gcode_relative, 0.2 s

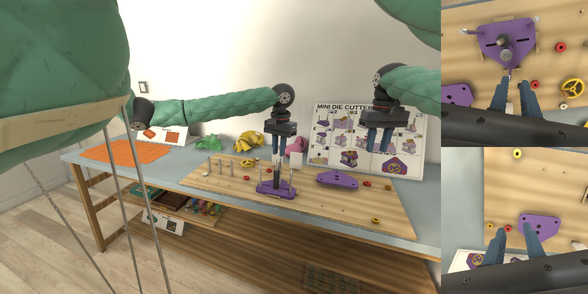R 687 -567 191, 0 0 -100, -31 95 0, 30. L 683 -266 142, -1 0 -100, 40 92 0, 20. Base. Camera -77 -389 458, 84 41 -36, 42 -91 -5

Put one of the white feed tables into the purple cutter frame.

T1 G91 G1 X0.3 Y0.1 Z-0.1
T2 G91 G1 X32.7 Y6.2 Z-3.3 A-0.1 B-0.5 C-16.9 S20.1
